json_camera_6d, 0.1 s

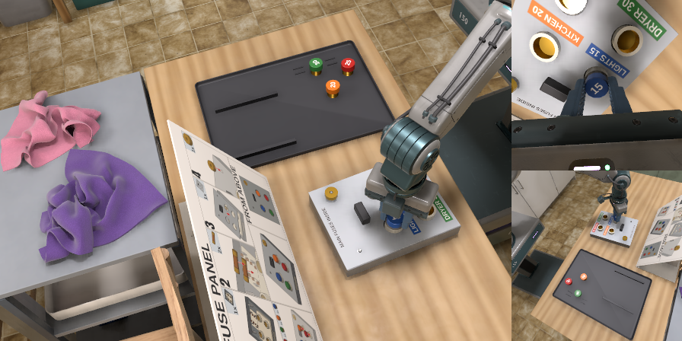R 257 86 1036, 11 55 83, 86 36 -35, 30. Camera 999, -11 -55 -83
{"arm": {"position": [0.257, 0.086, 1.036], "rotation": [0.490, -0.755, 0.436, 0.865, 0.358, -0.352], "gripper": 0.030}}

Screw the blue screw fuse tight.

{"arm": {"position": [0.257, 0.086, 1.036], "rotation": [0.489, -0.755, 0.437, 0.865, 0.357, -0.352], "gripper": 0.045}}
